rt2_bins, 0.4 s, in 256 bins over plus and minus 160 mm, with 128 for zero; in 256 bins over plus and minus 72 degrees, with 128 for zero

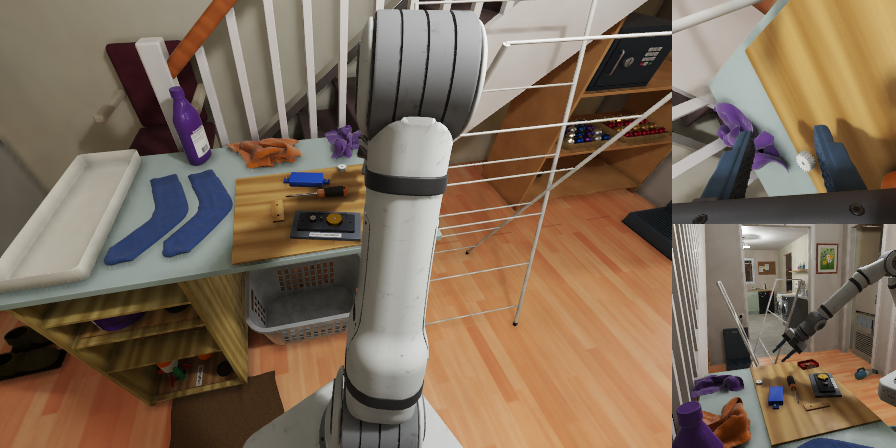R 549 -373 99, 57 -45 -69, -42 56 -71, 47. Camera -7 106 567, 60 -38 -70, -53 -85 0

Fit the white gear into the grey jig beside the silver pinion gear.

0 151 129 129 103 140 167 147
